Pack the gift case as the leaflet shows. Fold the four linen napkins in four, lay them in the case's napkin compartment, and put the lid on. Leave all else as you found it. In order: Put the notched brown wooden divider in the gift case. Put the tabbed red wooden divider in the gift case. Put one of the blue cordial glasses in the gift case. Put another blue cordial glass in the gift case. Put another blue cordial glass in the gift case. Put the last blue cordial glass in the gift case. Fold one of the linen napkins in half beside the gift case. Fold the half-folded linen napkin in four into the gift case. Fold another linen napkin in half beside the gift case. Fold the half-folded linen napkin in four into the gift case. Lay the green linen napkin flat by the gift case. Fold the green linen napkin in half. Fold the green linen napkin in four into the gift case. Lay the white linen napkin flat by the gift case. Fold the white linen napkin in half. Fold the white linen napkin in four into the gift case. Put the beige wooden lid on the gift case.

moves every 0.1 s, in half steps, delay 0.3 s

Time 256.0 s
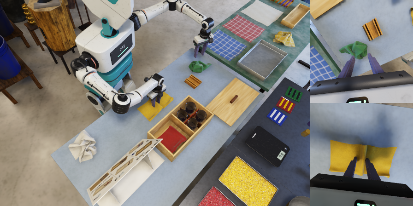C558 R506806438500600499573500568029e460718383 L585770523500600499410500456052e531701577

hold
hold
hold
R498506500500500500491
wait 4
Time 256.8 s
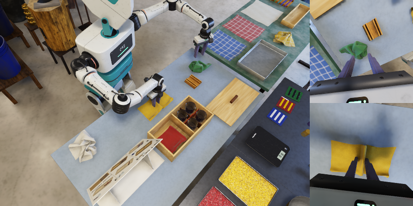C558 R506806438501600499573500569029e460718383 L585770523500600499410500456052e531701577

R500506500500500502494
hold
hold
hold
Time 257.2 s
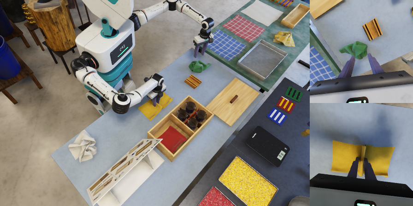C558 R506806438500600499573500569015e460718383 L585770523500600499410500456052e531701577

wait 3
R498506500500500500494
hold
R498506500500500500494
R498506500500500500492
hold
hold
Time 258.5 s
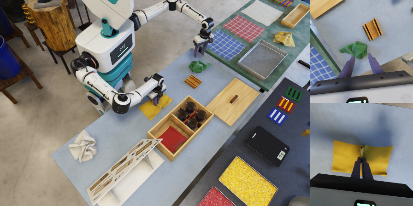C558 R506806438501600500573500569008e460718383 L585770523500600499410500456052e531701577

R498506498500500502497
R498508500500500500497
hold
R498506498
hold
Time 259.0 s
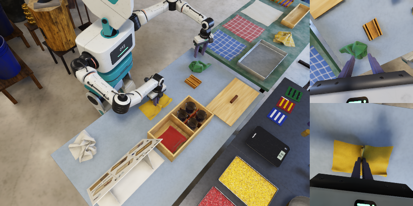C558 R506806438501600500573500569007e460718383 L585770523500600499410500456052e531701577

R498506500500500502497
hold
hold
R500492500500500500497
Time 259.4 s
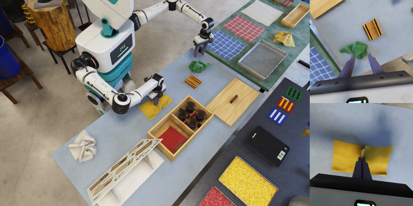C558 R506806438501600500573500569003e460718383 L585770523500600499410500456052e531701577

R500480500500502500500
R500466500500504500500
R498454500
R498444500500504500500
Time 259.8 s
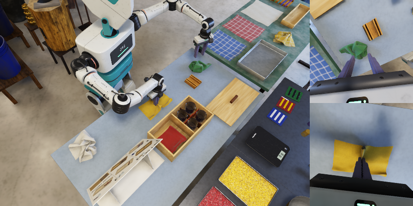C558 R506804438500600500573500568003e460717382 L585770523500600499410500456052e531702577

R500440500
R500440500500504502500
R500438500
R500438500500504500500
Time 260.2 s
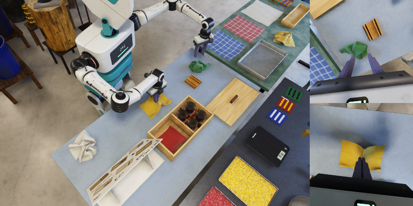C558 R506793438501600500575500566003e459711381 L585770523500600499410500456052e531701577

R500440500500504500500
R500440500500504502500
R500438500500504502500
R500442498500504500500
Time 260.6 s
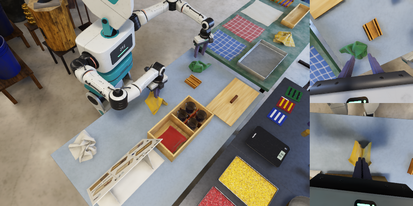C558 R506779438500600500577500564003e458705381 L585770523500600499410500456052e531701577

R502446496500504500500
R503454490500508500500
R507462485502512500500
R508468481502516498500
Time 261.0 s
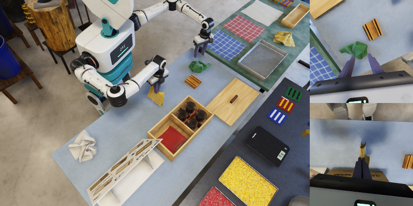C558 R506766438500600500578500562003e457699381 L585770523500600499410500456052e531701577

R508474479500520498500
R509480475500522498500
R511484471500524498500
R511488469500522498500e485486491
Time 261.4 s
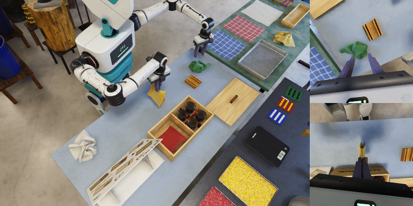C558 R508759434501600500585499552003e455695380 L585770523500600499410500456052e531701577

R511488471500522498500
R511486471500524496500
R511486471500522496500
R511486471502522498500
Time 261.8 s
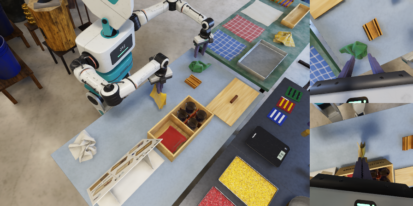C558 R510756427502600500593498537003e452693378 L585770523500600499410500456052e531702577

R511486469502522498500
R511486469500522498500
R511486471500522498500
R511486471500524498500
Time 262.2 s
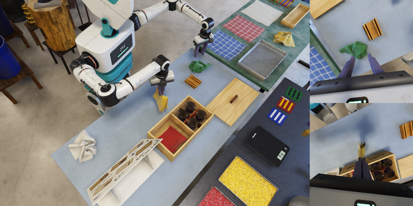C558 R513753421505600501598495520003e449692376 L585770523500600499410500456052e531702577

R509486473500522498500
R506492483500512498500
R501498494500504498500
hold
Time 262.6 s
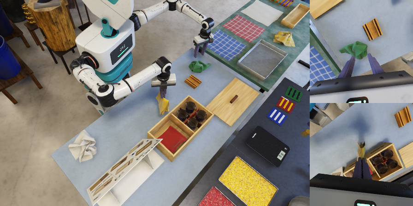C558 R515750414506600500600494503003e447691375 L585770523500600499410500456052e531702577

hold
R505494487500510500500
R511488475500518498500
R515488466502522498500
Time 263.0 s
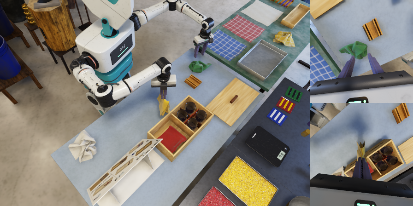C558 R515749414507600500600493502003e447691375 L585770523500600499410500456052e531702577

R514490462500522498500
R518492458498522496500
R522494456497522492500
R523498453497522492500
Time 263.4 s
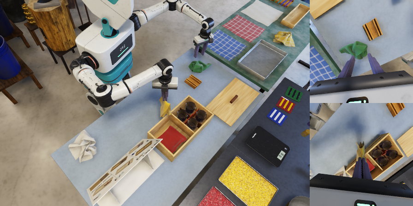C558 R518747407508600499599492487003e446690375 L585770523500600499410500456052e531702577

R525498449495522492500
R527500449495522492500
R527500449495522492500
R527500447495520492500
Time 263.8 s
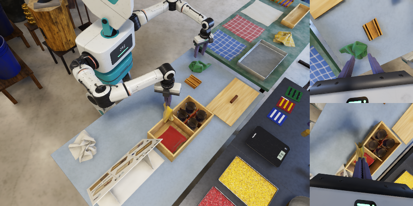C558 R523746397512599495595487471003e445690374 L585770523500600499410500456052e531702577

R527500447495520492500
R527500447495522492500
R527500447495522492500
R527500447495522492500
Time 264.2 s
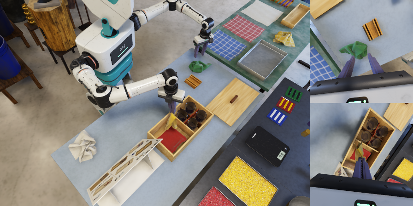C558 R529746385516598490588481456003e446691374 L585770523500600499410500456052e531702577

R527502447497520492500
R525504449495520492500
R523506453495522492500
R520512460495520492500
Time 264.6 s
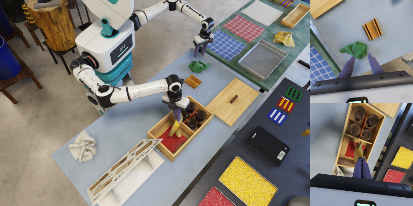C558 R535746374519597484579475443003e448692375 L585770523500600499410500456052e531702577

R517522466497516494500
R511534475498510496500
R508542483
R505550491
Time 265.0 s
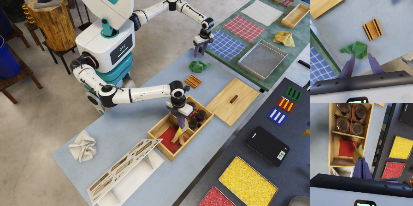C558 R539749365521595479568470433003e450694377 L585770523500600499410500456052e531702577

R502556496e499518494
R500554500
R500548500
R500536500
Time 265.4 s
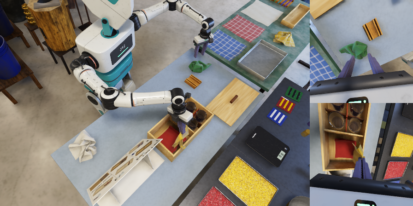C558 R540760362521595478567469432003e451698376 L585770523500600499410500456052e531702577

R500524500
R500512502
hold
hold
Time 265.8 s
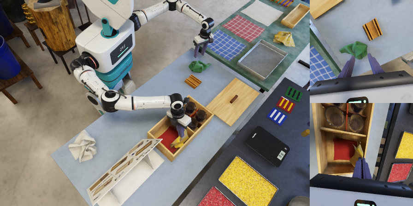C558 R540768362521595478567469432003e451702375 L585770523500600499410500456052e531702577

hold
hold
hold
hold
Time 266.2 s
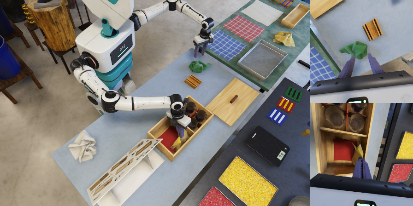C558 R540769362521595478567469432003e451702375 L585770523500600499410500456052e531702577

hold
hold
hold
hold
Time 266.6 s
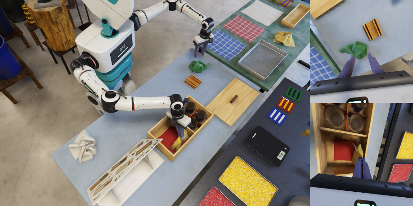C558 R540769362522595478567469432003e451702375 L585770523500600499410500456052e531702577

hold
hold
hold
hold
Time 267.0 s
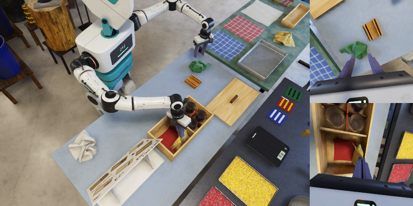C558 R540769362522595478567469432003e451702375 L585770523500600499410500456052e531702577

hold
hold
hold
R498506500
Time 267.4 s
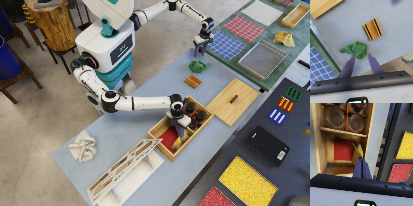C558 R540769362522595478567469432003e451702375 L585770523500600499410500456052e531702577

R496512502
R496518502
R494522505
R493524507
R489526509502498502500
R487526513504498502500
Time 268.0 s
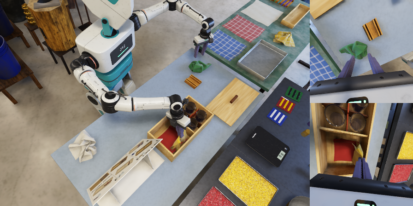C558 R540772363522595478567469432003e450703374 L585770523500600499410500456052e531702577

R487524513504500504500
R485524514
R484524516504500504500
R484524516504500504500
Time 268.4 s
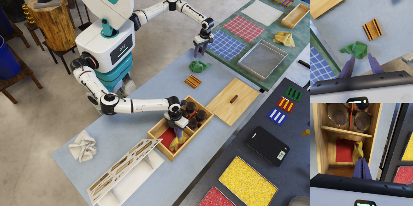C558 R537777365521596480568471433003e449705373 L585770523500600499410500456052e531702577

R486522516504500504500
R486522516504500504500
R483524514504500504500
R483524514502500504500
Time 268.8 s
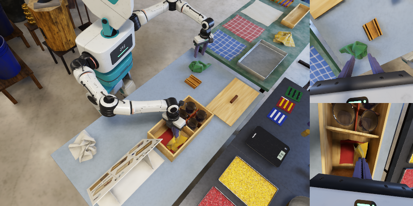C558 R534782368518597482568475432003e448707372 L585770523500600499410500456052e531702577

R486522516502500504500
R486522516504502504500
R484522516505502506500
R482522516505500506500
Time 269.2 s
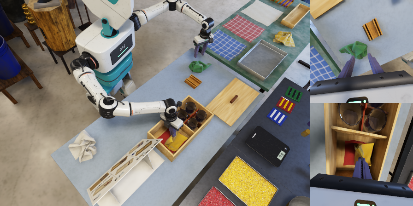C558 R531787372516598485569478431003e447709371 L585770523500600499410500456052e531702577

R484522518507498505500
R484522516507500505500
R484520516505500506500
R482520518505500506500
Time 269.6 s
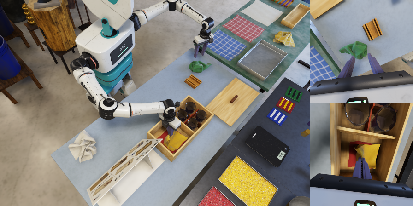C558 R527792375512599488570483430003e446712370 L585770523500600499410500456052e531702577

R482520518507500505500
R484518516507500505500
R485512514504500504500
R487508511502500504500
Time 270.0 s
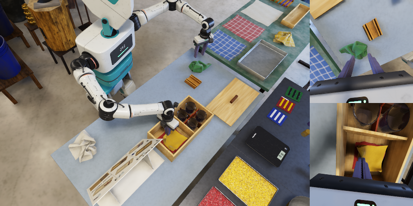C558 R523797379508599492570489430003e446714370 L585770523500600499410500456052e531702577

R491506509
hold
hold
hold
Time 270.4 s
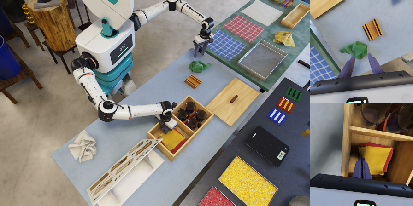C558 R520799381505600495571493430003e445715370 L585770523500600499410500456052e531702577

R500500500
hold
hold
hold
hold
R500500500500500500520
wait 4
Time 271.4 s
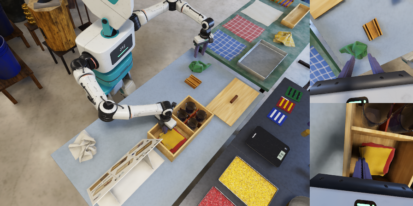C558 R520800382505600495571493430003e445715370 L585770523500600499410500456052e531702577

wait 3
R498494502502500502500
R496486504504502504500
R495476507506502503500
R493470509507500505500
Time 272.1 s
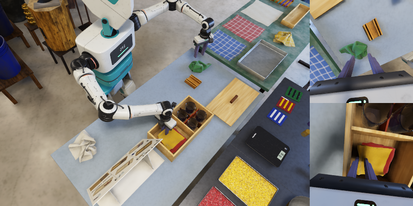C558 R520800382505600495571493430023e445715370 L585770523500600499410500456052e531702577

R495464507
R498462502
R500460500
R500460498500500502500
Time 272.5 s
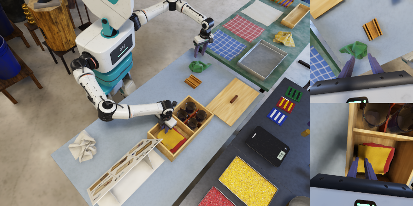C558 R518794383501600499570498429023e445712370 L585770523500600499410500456052e531702577

R500458498
R502460500
R502460500
R500460500502500502500
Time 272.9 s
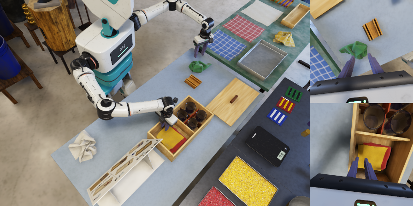C558 R518785383501600499570499429023e445708370 L585770523500600499410500456052e531702577

R500464500
R500470500e502480504
R500478498
R502484498
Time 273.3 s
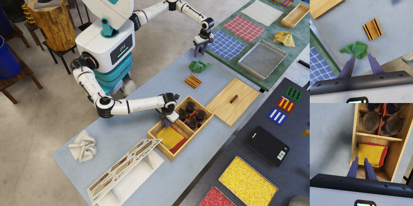C558 R519776383500600500570500429023e445705370 L585770523500600499410500456052e531702577

R500492500
hold
R500500500
hold
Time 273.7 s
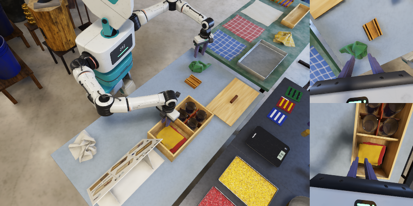C558 R519772383500600500570500429023e445702370 L585770523500600499410500456052e531701577

hold
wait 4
L504504502500494500492
L509508505500488500500
L515512509500484500500
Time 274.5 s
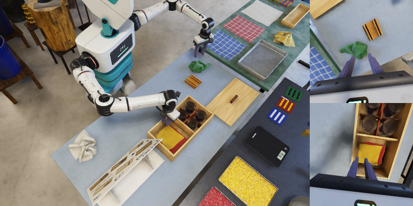C558 R519772383500600500570500429023e445702370 L585770523500600499410500456052e531701577

L519514510500480500500
L521516512500476500500
L523516512500474500500
L525518511502472500500
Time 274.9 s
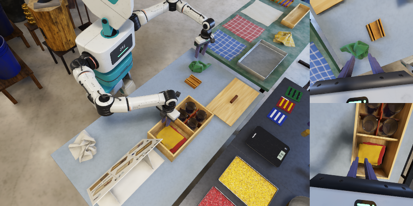C558 R519772383500600500570500429023e445702370 L588773525500600499416500446052e532702576

L526518513502472500500
L524518514500472500500
L524518514500472498500
L526518513500472498500
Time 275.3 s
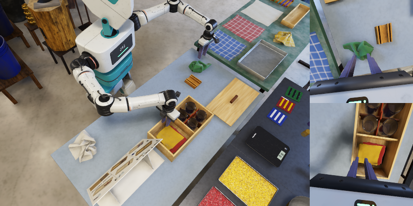C558 R519772383500600500570500429023e445702370 L593777528500600500429500430044e534703573

L526518513500472500500
L526518513500472500500
L523518512500472500500
L523518512500472498500e510502483
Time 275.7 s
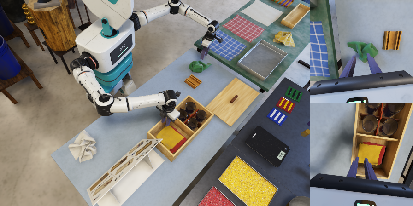C558 R519772383500600500570500429023e445702370 L598781531500600500446500416044e535705571

L524518514500474498500e510502483
L526518513500474500500
L524520514500472500500
L524518514502472500500
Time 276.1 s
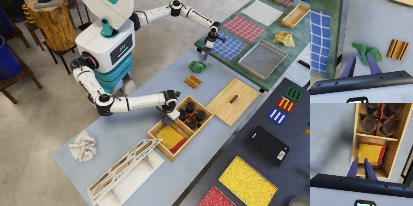C558 R519772383500600500570500429023e445702370 L603785533500600500464500407044e537706567

L524516514500474500500
L523516510500476498500
L519516510500478498500
L515510507500484500500
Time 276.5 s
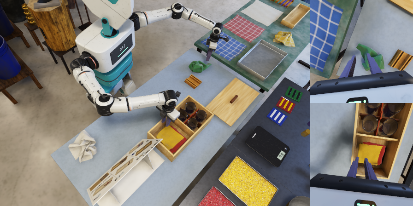C558 R519772383500600500570500429023e445702370 L609789536500600500484500401044e539709562

L511506505500490500500
L506504501502494500500
hold
L500500502500500500500
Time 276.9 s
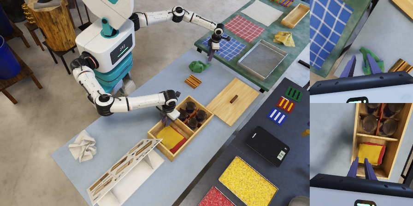C558 R519772383500600500570500429023e445702370 L612791538500600500497500400044e540711558

hold
hold
hold
hold
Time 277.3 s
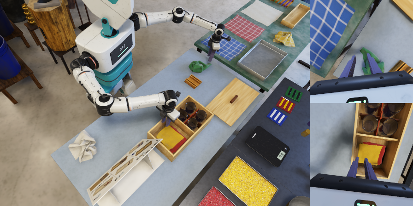C558 R519772383500600500570500429023e445702370 L612791538500600500498500400044e541712557

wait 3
L506518499500506500491
L512534499500512500500
L512542499500512500500
L510540499500510498500
L506540501
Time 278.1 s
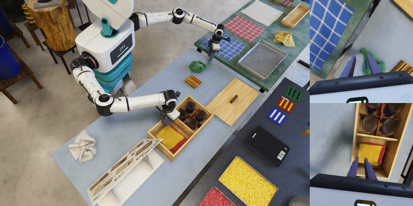C558 R519772383500600500570500429023e445702370 L613795538500600500494500400044e541714554

L502538500
L500526500
hold
L500500500500500500497
